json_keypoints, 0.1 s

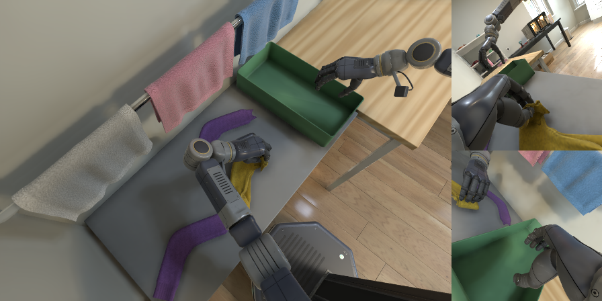R 408 -395 134, 23 12 -97, 85 45 26, 64, tips 15 7 124, 21 86 125, 4 86 125, -13 87 122, -27 89 109. L 437 -107 42, -25 -35 -90, 40 81 -42, 1, tips 16 -39 123, 22 -56 126, 4 -55 125, -13 -50 121, -28 -52 110. Camera 315 171 775, 28 -28 -92, -74 -67 -3
{"right": {"points": [380.9, -409.7, 249.8, 372.4, -414.0, 123.0, 444.1, -375.7, 144.8], "thumb": [14.6, 7.1, 124.3], "index": [21.1, 86.4, 125.3], "middle": [4.0, 86.0, 124.8], "ring": [-12.6, 86.7, 121.8], "little": [-27.4, 88.9, 109.2]}, "left": {"points": [467.0, -65.1, 150.8, 441.6, -98.4, 37.8, 433.1, -115.9, 46.9], "thumb": [15.7, -39.1, 123.1], "index": [21.8, -55.6, 125.7], "middle": [4.5, -55.5, 124.9], "ring": [-12.9, -50.3, 121.3], "little": [-28.0, -52.0, 109.7]}}

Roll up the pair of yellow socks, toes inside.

{"right": {"points": [380.9, -409.5, 249.9, 372.4, -413.8, 123.1, 443.9, -375.6, 144.9], "thumb": [14.6, 7.0, 124.3], "index": [21.0, 86.1, 125.2], "middle": [4.0, 85.3, 124.9], "ring": [-12.6, 86.8, 121.8], "little": [-27.3, 88.9, 109.2]}, "left": {"points": [467.3, -64.2, 142.9, 436.4, -108.5, 35.3, 428.9, -123.9, 45.6], "thumb": [15.8, -46.0, 121.0], "index": [20.8, -49.6, 123.7], "middle": [3.8, -52.9, 123.6], "ring": [-12.9, -51.1, 121.3], "little": [-27.9, -52.0, 109.7]}}
